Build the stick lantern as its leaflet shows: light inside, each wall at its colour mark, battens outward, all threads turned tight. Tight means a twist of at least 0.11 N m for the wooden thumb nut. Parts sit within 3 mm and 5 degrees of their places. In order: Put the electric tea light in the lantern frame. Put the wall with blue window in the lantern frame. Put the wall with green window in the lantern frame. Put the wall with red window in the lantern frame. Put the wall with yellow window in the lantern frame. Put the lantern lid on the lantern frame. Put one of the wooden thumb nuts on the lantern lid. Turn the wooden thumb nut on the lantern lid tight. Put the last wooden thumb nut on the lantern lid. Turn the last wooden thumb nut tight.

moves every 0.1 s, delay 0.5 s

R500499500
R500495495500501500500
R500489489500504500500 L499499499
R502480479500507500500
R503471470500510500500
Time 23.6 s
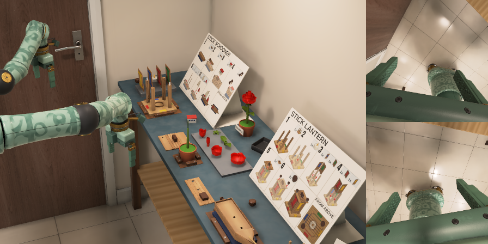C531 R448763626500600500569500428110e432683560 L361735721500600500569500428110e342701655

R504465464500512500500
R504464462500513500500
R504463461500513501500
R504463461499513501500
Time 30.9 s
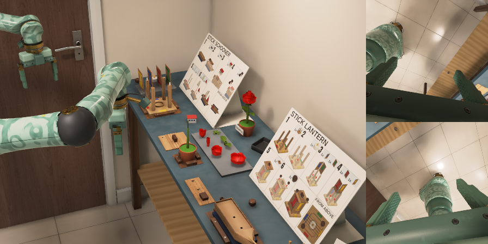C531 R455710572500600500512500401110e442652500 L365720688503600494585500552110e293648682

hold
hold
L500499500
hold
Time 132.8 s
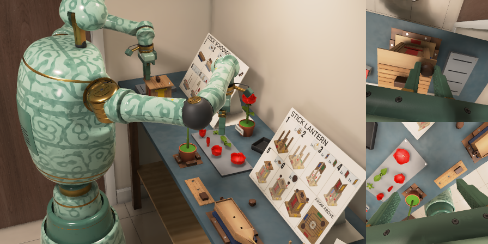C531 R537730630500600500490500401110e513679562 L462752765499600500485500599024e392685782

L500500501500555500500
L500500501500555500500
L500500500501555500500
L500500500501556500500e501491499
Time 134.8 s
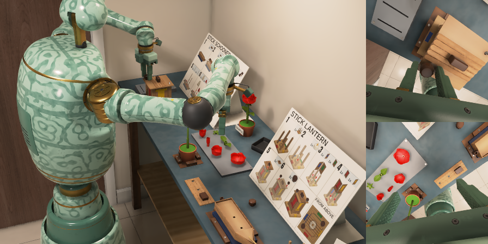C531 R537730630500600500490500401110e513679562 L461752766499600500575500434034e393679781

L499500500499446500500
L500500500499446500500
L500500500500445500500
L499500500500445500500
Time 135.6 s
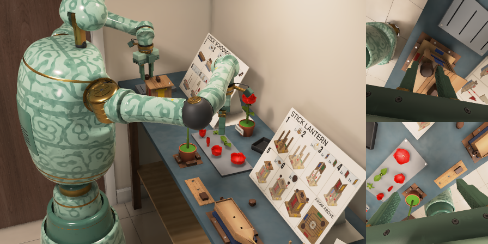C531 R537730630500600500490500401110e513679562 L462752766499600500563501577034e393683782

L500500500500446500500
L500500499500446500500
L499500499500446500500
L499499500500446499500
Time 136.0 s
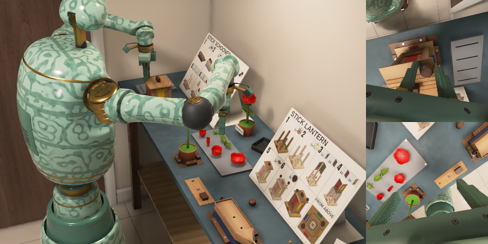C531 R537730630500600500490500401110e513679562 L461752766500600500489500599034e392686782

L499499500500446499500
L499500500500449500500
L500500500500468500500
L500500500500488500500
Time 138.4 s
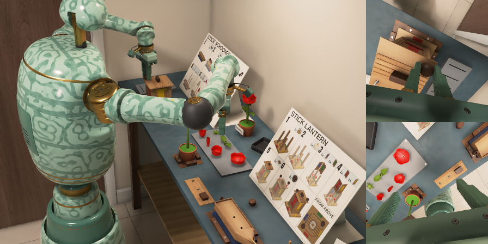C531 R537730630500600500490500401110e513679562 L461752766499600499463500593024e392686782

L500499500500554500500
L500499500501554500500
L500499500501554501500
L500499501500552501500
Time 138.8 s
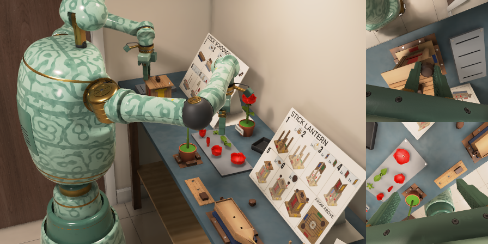C531 R537730630500600500490500401110e513679562 L461752765499600500540501592024e393684782

L500500500500482500500
L499500500
hold
hold
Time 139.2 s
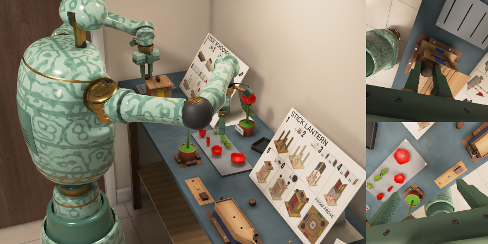C531 R537730630500600500490500401110e513679562 L461752765499600501593501536024e393681782

hold
hold
L500500500500512500500
L500500500500524500500
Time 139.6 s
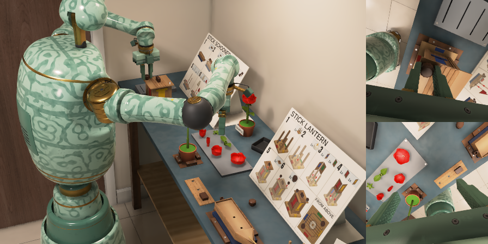C531 R537730630500600500490500401110e513679562 L461752765498600500587501550023e393682782

L499499499500528500500
L499499499500529500500
L499500500500530500500
L499500500500528501500
L499500499500521501500
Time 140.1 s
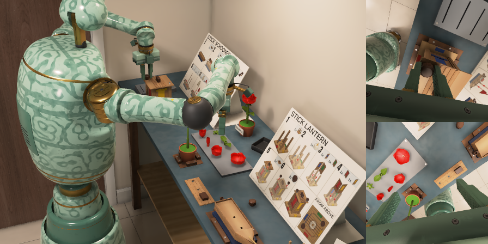C531 R537730630500600500490500401110e513679562 L462752766499600500592501540023e393681782

L499500499500515500500
L499500499500511500500
L499499500499510500500
L500499500499510500500
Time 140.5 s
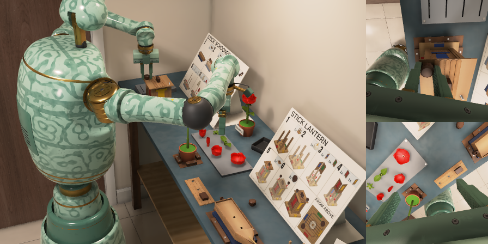C531 R537730630500600500490500401110e513679562 L462752766499600500600501494024e393681782

L500499500500509500500
L499499500501506500500
hold
hold
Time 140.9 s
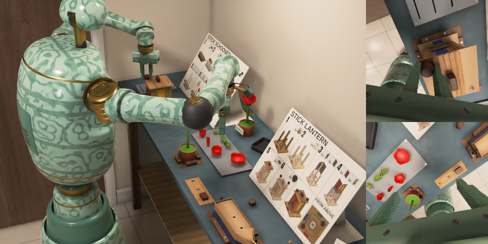C531 R537730630500600500490500401110e513679562 L461752765499600500597501478024e393680782

hold
L499499500500507501500e503495499
L499499500500514501500
L500500499500517500500
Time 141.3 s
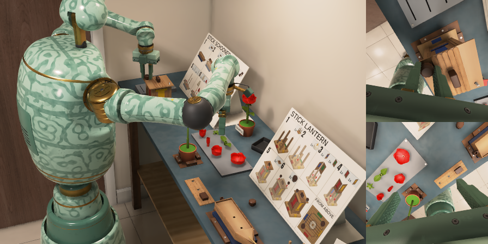C531 R537730630500600500490500401110e513679562 L462752765499600500595501468024e393680781

L500500499500516500500
L499500500500510500500
hold
hold
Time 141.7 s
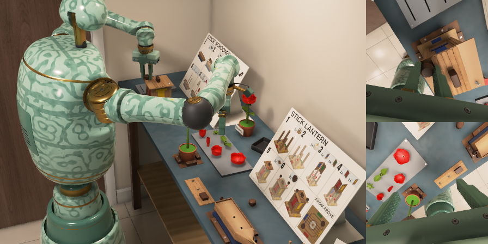C531 R537730630500600500490500401110e513679562 L461752766499600500592501461024e394679781

hold
L499499500500509500500
L499499500500517500500
L499500499500521501500
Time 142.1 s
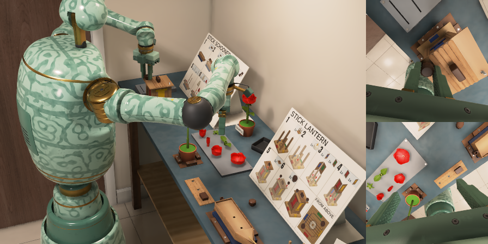C531 R537730630500600500490500401110e513679562 L462752765499600500584501446023e394679781

L499500499500520501500
L500500500500512500500
L500499500500505500500
hold
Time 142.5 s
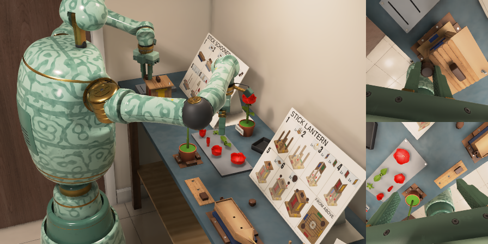C531 R537730630500600500490500401110e513679562 L462752766499600500577501436024e393678781

hold
hold
hold
hold
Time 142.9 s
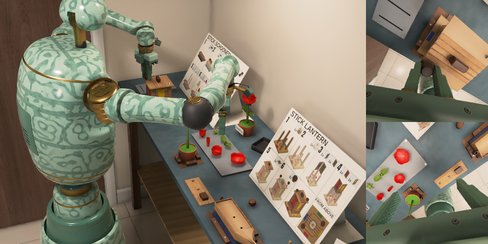C531 R537730630500600500490500401110e513679562 L461752765499600500564501423024e394678781

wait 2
L500499500500508500500
L500499500500517500500
L500499500500521500500
L500499499500520500500
L500499499500512500500
hold
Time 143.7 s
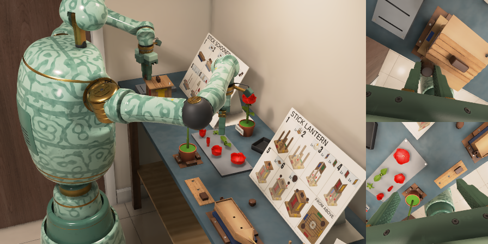C531 R537730630500600500490500401110e513679562 L462752765498600500561501420024e394678781

hold
L500499500500507500500
L500499500500512500500
L499499500500509500500
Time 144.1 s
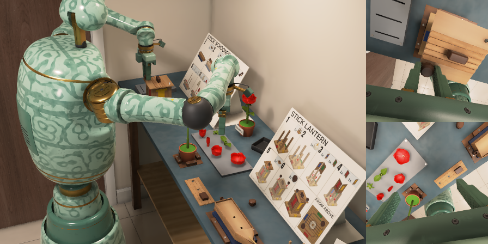C531 R537730630500600500490500401110e513679562 L462752765498600500539501408024e394677781

hold
hold
hold
hold
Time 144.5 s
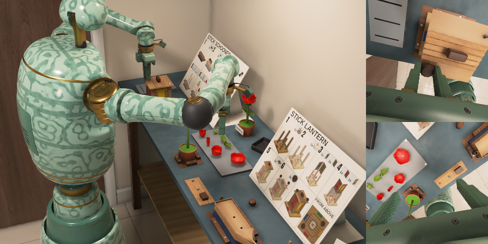C531 R537730630500600500490500401110e513679562 L462752766498600500530500405024e394677781

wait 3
R503505494500502500495 L498499499500500500512
R507511487500505500484 L498498499
R512519478500509500500 L499491499500495500500
R516526471500512500489 L500482498500490500500
R518530467500514500500 L500472492500486500500
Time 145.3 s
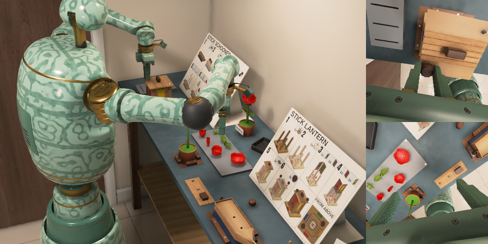C531 R537730630500600500490500401110e513679562 L462752766499600500528500404024e394677781

R518530466500514500489 L499466483501486500500
R518530466500514499500 L498471469501494500500
R519530466500514499488 L498479459500503500500e510485495
R519531466500514500500 L498483454499508500500e513484494
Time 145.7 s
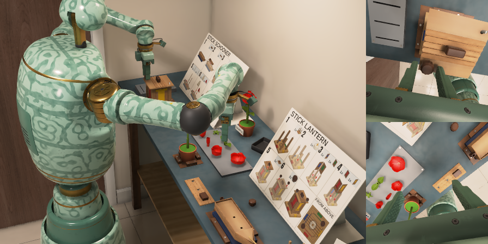C531 R542737622500600500478500402083e510683557 L461748765499600500535500406036e393676781

R519530466500514500489 L498484453499509499500e516486493
R519530466500513499500 L497485453500509499500e518488493
R517527469500513499496 L498485456500508500500
R513521476500510499500 L498488465499506500500
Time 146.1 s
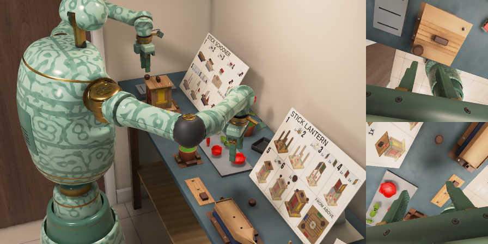C531 R551751608500600500458500409060e506688550 L461736754499600501543501410036e395670779

R510514484500507499500 L499492476499505500500
R505507492 L499497488
L499499496
hold
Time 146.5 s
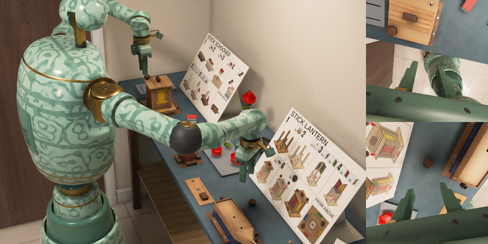C531 R559764594499600500441500419045e505692548 L460730734500600501532501405036e402664776

hold
hold
hold
L501500500
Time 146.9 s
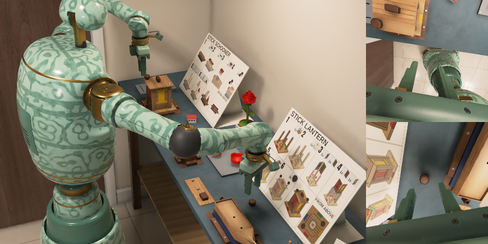C531 R561768589500600500436500423045e504693548 L460728728500600501528501404036e406663775

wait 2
R499498500
hold
R500499500
R501504501
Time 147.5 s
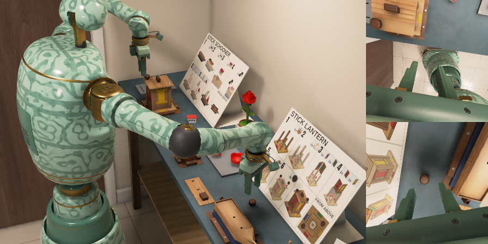C531 R561768589500600500436500423045e504693548 L460728728500600500528500404036e406663775

R501510502
R502517502
R503525502499500500500
R502526501
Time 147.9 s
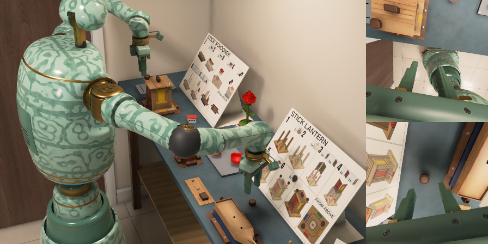C531 R561767589500600500436500423045e504693548 L460728728500600500528500404036e406663775

R501521501
R500515500
R499512500
R499509500
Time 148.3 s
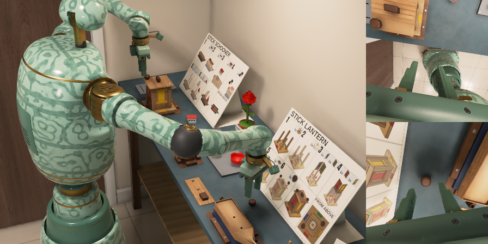C531 R562774590500600500436500423045e506696551 L460728728500600501528500404036e406663775

hold
hold
hold
R500499499500500500460
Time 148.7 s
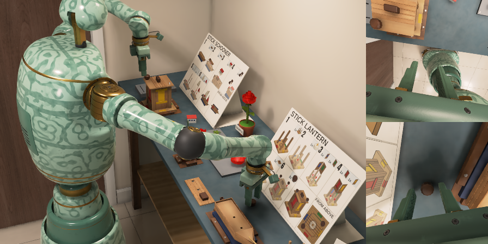C531 R563782591500600500436500423045e508698553 L460728728500600501528500404036e406663775

R500499499500500500460
R500499500500500500460
R500499500500500500490
R500500500500500500490
R499500500500500500490
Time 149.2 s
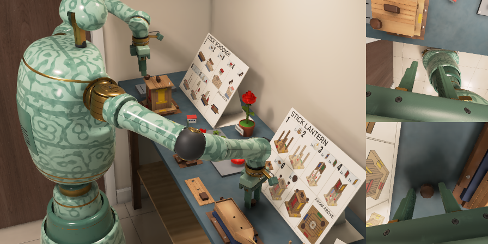C531 R563783591500600500436500423045e508699553 L460728728500600500528500404036e406663775

hold
hold
R500499500
hold
hold
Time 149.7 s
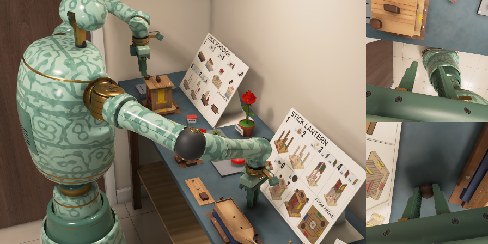C531 R563783591500600499436500423024e508699553 L460728728500600500528500404036e406663775

hold
R500489500
R500476501
R499462503
R497456510500499500500
R493463526500493500500
R490475543500488501500
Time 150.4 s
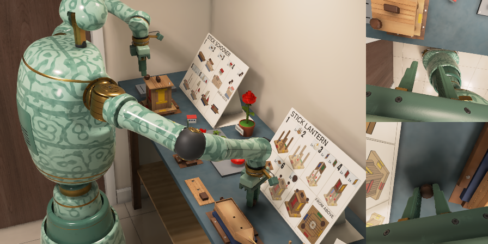C531 R563783591500600499436499423024e508698553 L460728728500600500528500404036e406663775

R488483553500486501500
R488487555500485501500e516492524
R487488555501485500500
R487487554501485500500
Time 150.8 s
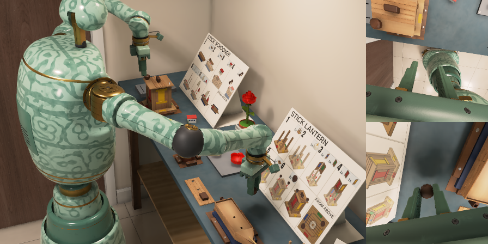C531 R562767594501600500437500422024e507693551 L460728728500600501528500404036e406663775

R488487553500486500500
R488488552500487500500
R490491542501489500500
R493493529501492500500
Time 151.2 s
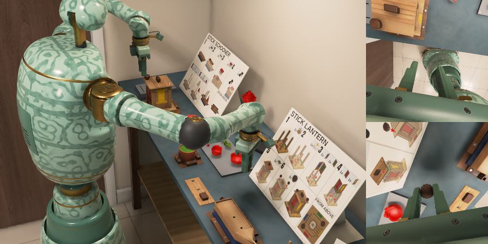C531 R557760615500600500455500411024e513690561 L460728728500600501528500404036e406663775

R497496514
hold
hold
hold
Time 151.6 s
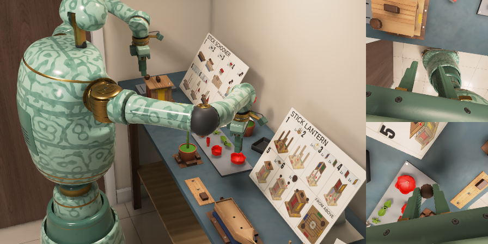C531 R551755638500600500474500404024e519688575 L460728728500600501528500404036e406663775

hold
B500500501
B500500507
B499499519
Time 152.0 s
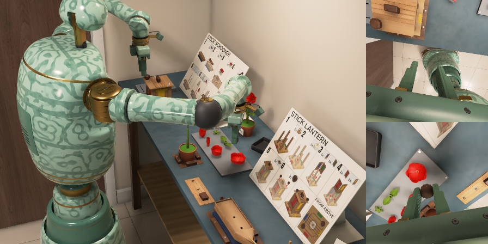C531 R550754643500600500478500402024e520688578 L460728728500600501528500404036e406663775

B498497533
B497496546
R499499500 B496496557
B496496566
B496495572
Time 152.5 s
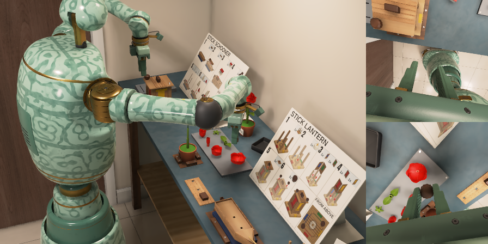C531 R550754645500600500480501402024e521688580 L459728729500600501530501404036e402663775

B496494575
B495494576
B495495573
B496495568
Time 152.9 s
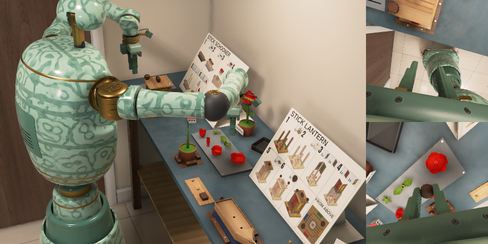C531 R548754665500600500494500400024e529688599 L446728735500600501543500410036e381663771

B497496560
B497497550
B498497538
B499498525
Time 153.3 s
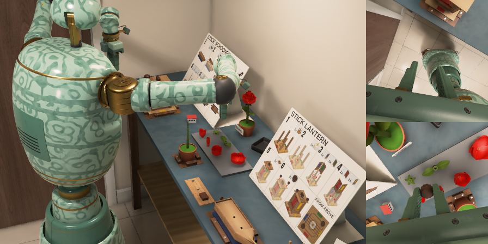C531 R539754694500600500516500401024e535688625 L424728740500600500562500422036e352663761

hold
hold
hold
hold
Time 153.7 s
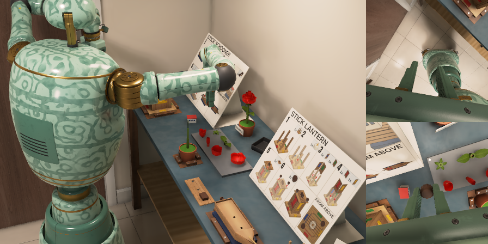C531 R528754715500600500533500405024e536688644 L407728740500600500574500433036e335663751

hold
R493496506500498500500
R486492513500495500500
R476487522500491500500
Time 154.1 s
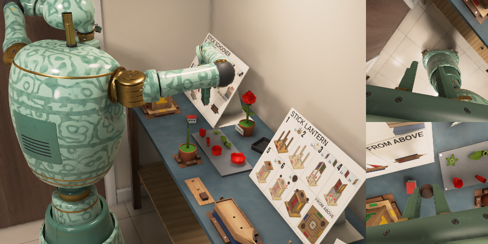C531 R526754718500600500535500406024e536688647 L404728740500600500576500435036e333663749

R469484530500488500500
R465482534500487500500
R463482534500486500500
R463483534501485500500
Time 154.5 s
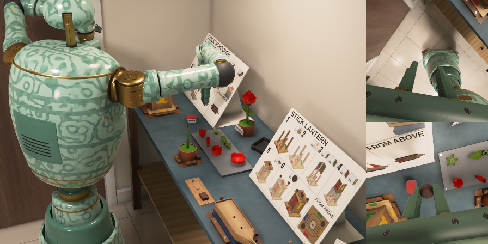C531 R524753720500600500537500407024e535687650 L404728740500600501576500435036e333663749

R463485534501484500500
R463487535501486501500
R465490534500488501500
R471494526500491501500
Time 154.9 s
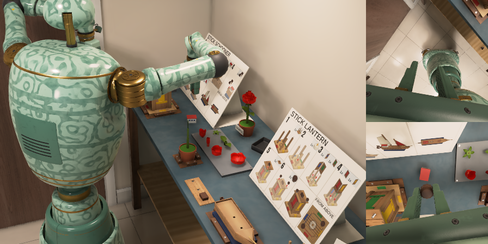C531 R511747732500600500553500415024e528683664 L404728740500600501576501435036e333663749

R480498518501494501500
R490500509501497501500
hold
hold
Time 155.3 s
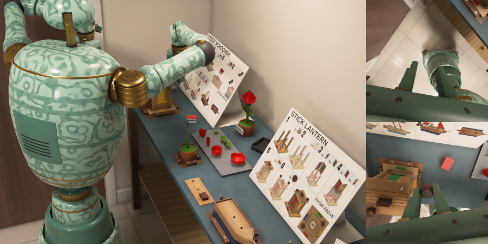C531 R495741747499600500570500428024e515680679 L404728740500600501576501435036e333663749

hold
R500499499
R500500499
R500506500
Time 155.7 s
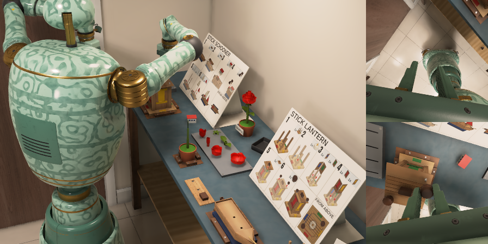C531 R487740753498600500575501434024e509680684 L404728740500600500576500435036e333663749

R500513501
R500516502
R501515501
R500509500
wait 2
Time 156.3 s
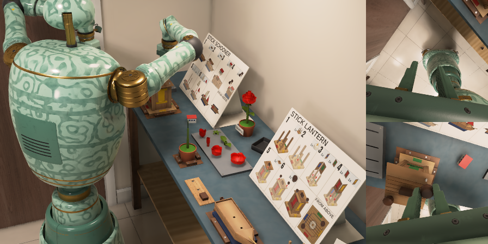C531 R487742753498600500575501434024e509682684 L404728740500600500576500435036e333663749

R500499500
hold
R500502500
R499504499
